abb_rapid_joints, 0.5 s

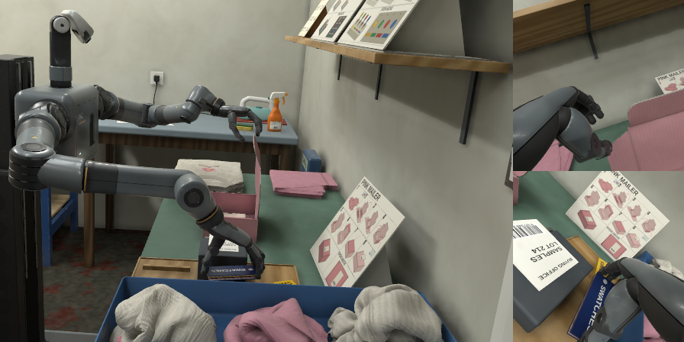R joints 26 81 -30 92 82 -48 1, 613 -467 70, 1 -1 -100, 97 23 0, 96, tips 16 -17 120, 30 110 122, 6 110 123, -18 103 121. L joints 35 68 -30 127 28 -57 80, 629 166 272, 47 -35 -81, -88 -15 -44, 40, tips 17 -19 124, 26 -75 125, 6 -75 124, -15 -75 121. Torso joints 587. Base. Camera 636 -1641 626, 1 97 -26, 100 1 8
T_ROB_R: MoveAbsJ [25.6,81.2,-29.8,92.3,82.4,-47.9,0.7], vmax, fine, tool0;
T_ROB_R: g_MoveTo 96.0;
T_ROB_R: Set_thumb [16.5,-16.9,119.6];
T_ROB_R: Set_index [29.5,110.3,121.5];
T_ROB_R: Set_middle [5.6,109.8,123.3];
T_ROB_R: Set_ring [-17.6,102.7,121.1];
T_ROB_L: MoveAbsJ [35.4,68.0,-30.3,126.7,28.3,-56.7,80.4], vmax, fine, tool0;
T_ROB_L: g_MoveTo 39.8;
T_ROB_L: Set_thumb [17.1,-18.6,123.5];
T_ROB_L: Set_index [26.1,-74.9,124.6];
T_ROB_L: Set_middle [5.6,-74.7,124.2];
T_ROB_L: Set_ring [-15.1,-75.4,121.2];
Set_torso [586.6];
Set_base [0.0,0.0,0.0];

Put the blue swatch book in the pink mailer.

T_ROB_R: MoveAbsJ [29.7,84.9,-26.3,99.5,89.5,-55.4,-3.0], vmax, fine, tool0;
T_ROB_R: Set_thumb [16.4,-8.9,121.6];
T_ROB_R: Set_index [28.6,97.8,125.5];
T_ROB_R: Set_middle [5.6,101.8,125.3];
T_ROB_R: Set_ring [-17.2,102.3,121.2];
T_ROB_L: MoveAbsJ [35.2,67.9,-30.4,126.6,28.0,-56.5,80.5], vmax, fine, tool0;
T_ROB_L: g_MoveTo 40.0;
T_ROB_L: Set_thumb [17.2,-18.6,123.5];
T_ROB_L: Set_index [26.0,-75.4,124.6];
T_ROB_L: Set_middle [5.6,-74.6,124.2];
T_ROB_L: Set_ring [-15.2,-75.8,121.2];
Set_torso [588.5];
Set_base [-0.1,0.0,0.0];
